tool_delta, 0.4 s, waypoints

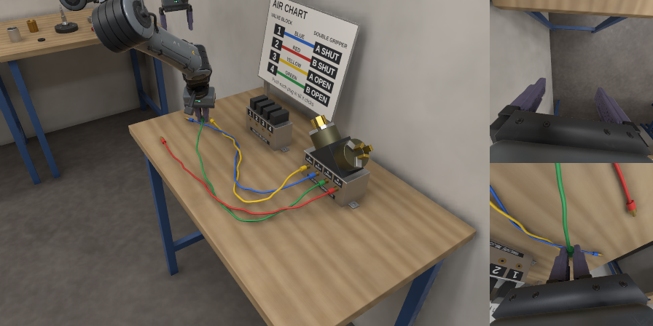R -145 655 1117, 1 94 34, -100 -1 6, 13. L -271 495 1540, 0 100 0, -91 0 -41, 94. Base. Camera 747, 0 61 80, 100 1 0

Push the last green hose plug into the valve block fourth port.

R525448490511500532487 L500500501 B499500500
